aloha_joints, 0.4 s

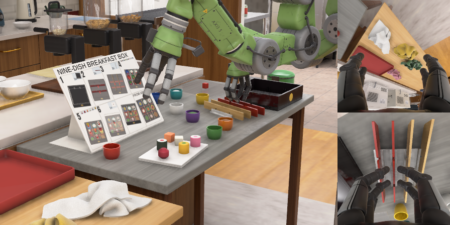R joints 13 -12 51 63 133 130 49, 477 -288 60, -1 0 -100, 33 94 0, 16, tips 18 -16 147, 18 16 147, -18 16 147, -18 -16 147. L joints 74 -10 83 62 128 153 3, 255 633 322, 27 26 -93, -69 72 0, 126, tips 18 74 147, 18 -74 147, -18 -74 147, -18 74 147. Torso joints 783. Base. Camera -494 1686 642, 53 -80 -28, -84 -55 0
[1.295, -0.179, 1.448, 1.078, 2.233, 2.668, 0.045, 1.00, 0.018, 0.074, 0.147, 0.018, -0.074, 0.147, -0.018, -0.074, 0.147, -0.018, 0.074, 0.147, 0.228, -0.202, 0.897, 1.103, 2.326, 2.265, 0.860, 0.12, 0.018, -0.016, 0.147, 0.018, 0.016, 0.147, -0.018, 0.016, 0.147, -0.018, -0.016, 0.147, 0.783, 0.000, 0.000, 0.000]

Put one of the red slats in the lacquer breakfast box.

[1.295, -0.180, 1.448, 1.079, 2.233, 2.668, 0.045, 1.00, 0.018, 0.074, 0.147, 0.018, -0.074, 0.147, -0.018, -0.074, 0.147, -0.018, 0.074, 0.147, 0.229, -0.174, 0.817, 1.103, 2.388, 2.167, 0.920, 0.13, 0.018, -0.016, 0.147, 0.018, 0.016, 0.147, -0.018, 0.016, 0.147, -0.018, -0.016, 0.147, 0.783, 0.000, 0.000, 0.000]
